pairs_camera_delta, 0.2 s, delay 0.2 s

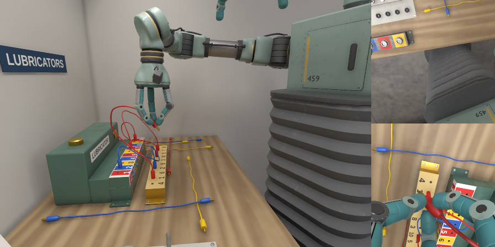R -91 -10 584, -3 98 20, -97 -7 22, 11, tips 0 -18 147, 13 0 145, -11 0 142. L 116 -247 442, 3 97 23, -40 -20 89, 142, tips 0 82 147, 71 -41 147, -71 -41 147. Base. Camera 384, -3 -97 -23

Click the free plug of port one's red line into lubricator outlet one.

R: position x=-106 y=+21 z=+41 rotation rx=+5.2 ry=-2.8 rz=+24.8 grip=-11 thumb thumb_x=+0 thumb_y=+1 thumb_z=-1 index index_x=-18 index_y=-2 index_z=-10 middle middle_x=+17 middle_y=-2 middle_z=-9 | L: position x=+0 y=+0 z=+0 rotation rx=+0.0 ry=+0.0 rz=+0.1 | base forward=+0 left=+0 turn_left=+0.0
